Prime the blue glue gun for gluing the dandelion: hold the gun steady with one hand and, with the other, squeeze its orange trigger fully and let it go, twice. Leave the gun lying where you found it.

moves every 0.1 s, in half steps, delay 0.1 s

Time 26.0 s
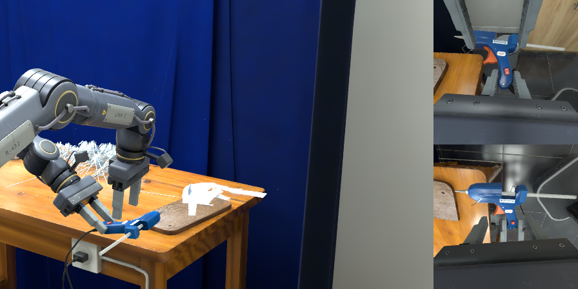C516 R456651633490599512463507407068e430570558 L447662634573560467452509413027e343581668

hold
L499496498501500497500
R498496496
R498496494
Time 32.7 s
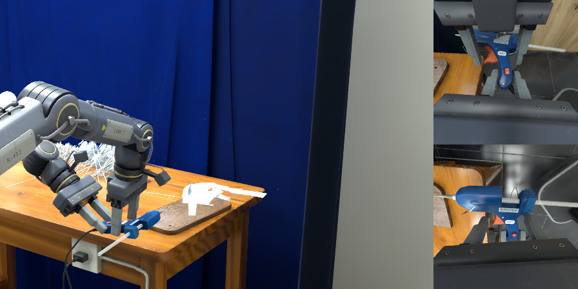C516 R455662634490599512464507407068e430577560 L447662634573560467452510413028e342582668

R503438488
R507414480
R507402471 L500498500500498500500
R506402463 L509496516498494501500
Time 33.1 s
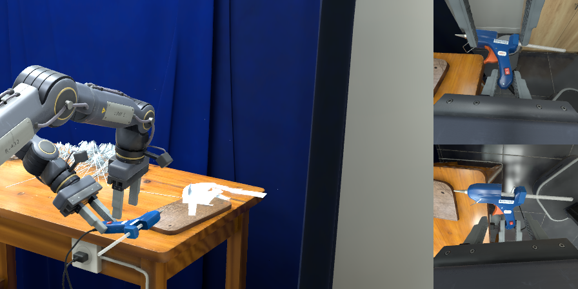C516 R456651632490599512464508407068e429569557 L447662634573560467452510413028e342582668

R505408456 L517494534499486503500
R503424455 L521494550498480505500
R500444461 L525496559498474505500
R501470476 L527496562496468506500
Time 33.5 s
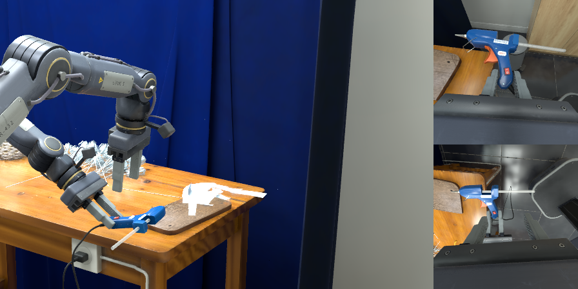C516 R457630623490599512464508407068e429555549 L451662643575562475463507408028e345579668

L527496562497466508500
L526498565497464508500
L525500563497464508500
R497498497 L525502563497464508500
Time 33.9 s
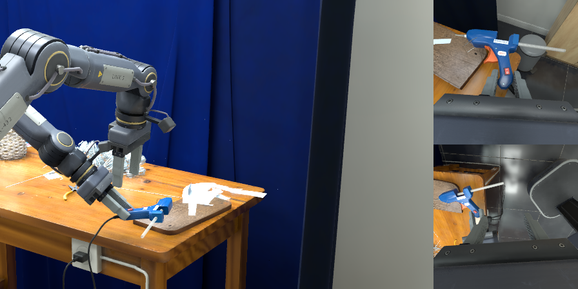C516 R458628621490599512464507407068e428552546 L457662657575566492487503401028e353573668

L525504563499466507500
L527510567499466507500
L527516567497466508500
L522526556498476505500
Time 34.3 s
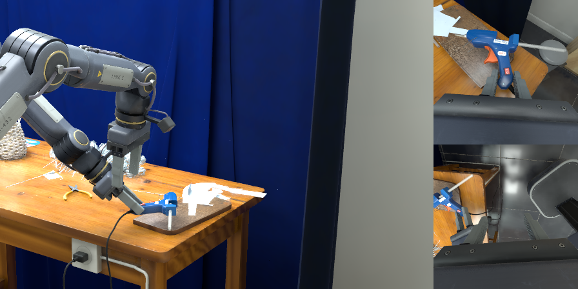C516 R457628621490599512464507407068e428551546 L462664669572569508510501400028e365567666

L518532547499484503500
L510534528
L505526511
L498514501502500499500
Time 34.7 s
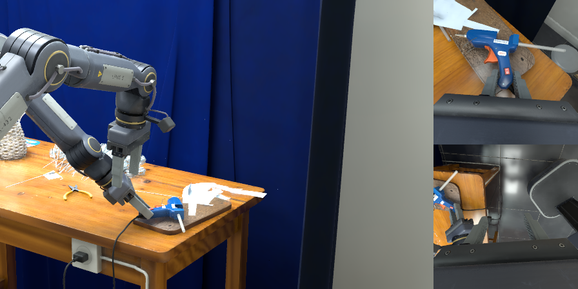C516 R457628621490599512464507407068e428551546 L466672680568572515523499403028e374570666

hold
hold
hold
hold
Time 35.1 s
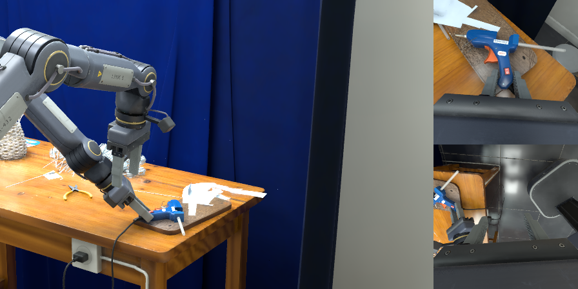C516 R457628621490599512464507407068e428551546 L466673680568572516523500403028e374572667

L499498498500500500516
hold
hold
hold
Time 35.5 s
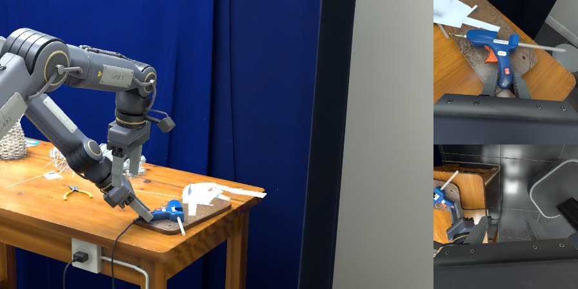C516 R457628621490599512464507407068e428551546 L466673680568572516523500403028e374572667

hold
hold
hold
L489486494
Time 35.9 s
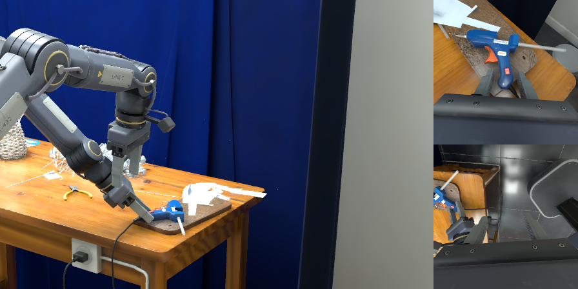C516 R457628621490599512464507407068e428551546 L466673680568572516523500403044e374572667

L475470491
L460450489
L453434487
L453424487
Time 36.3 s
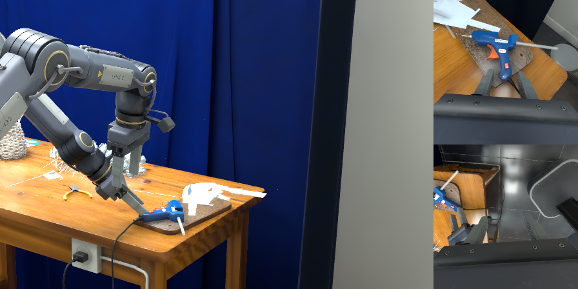C516 R457628621490599512464507407068e428551546 L460666678568572516523500403044e369567665

L460420489
L475430491
L485444496
L494464496
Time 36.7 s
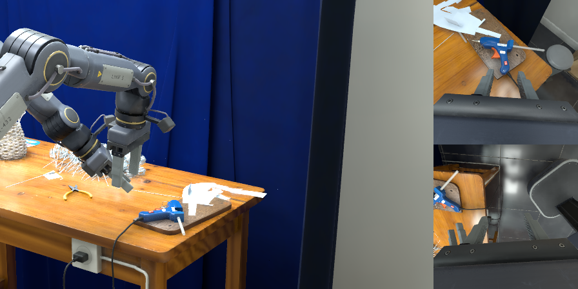C516 R457628621490599512464507407068e428551546 L453650677568572516523500403044e361552657

L497484497
L499494498
hold
hold
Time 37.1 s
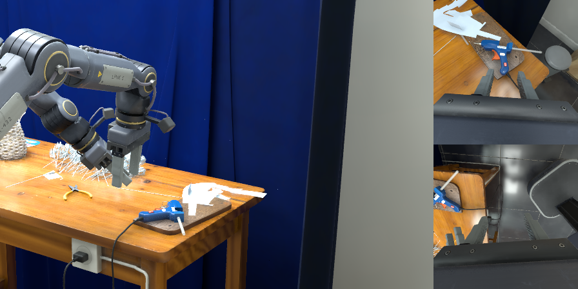C516 R457628621490599512464507407068e428552546 L453647677568572516523500403044e360549655

hold
hold
hold
hold
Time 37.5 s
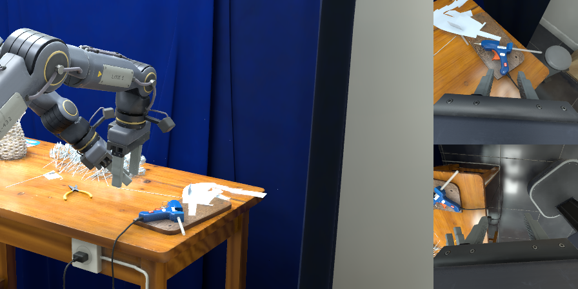C516 R457628621490599512464507407068e428551546 L453647677568572516523500403044e360549655

hold
hold
hold
hold
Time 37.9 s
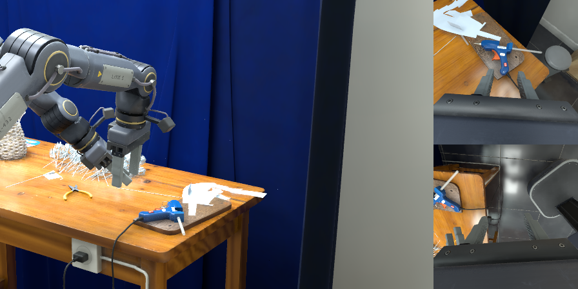C516 R457628621490599512464507407068e428551546 L453647677568572516523500403044e360549655

done
